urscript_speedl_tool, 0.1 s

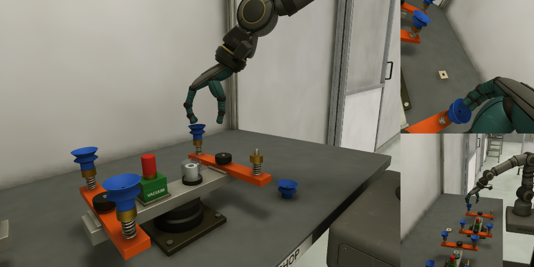R 8 85 485, 0 100 0, -92 0 40, 47, tips 13 10 104, 18 69 106, 4 70 106. Base. Camera 247, -1 23 97, 100 6 0

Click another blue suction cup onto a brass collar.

speedl(in_tool([0.004, 0.070, 0.016, 0.00, 0.00, 0.00]), a=5)
rq_move(106)
set_thumb([0.000, 0.000, 0.000])
set_index([0.000, 0.000, 0.000])
set_middle([0.000, 0.000, 0.000])
set_base([0.000, 0.000, 0.00])
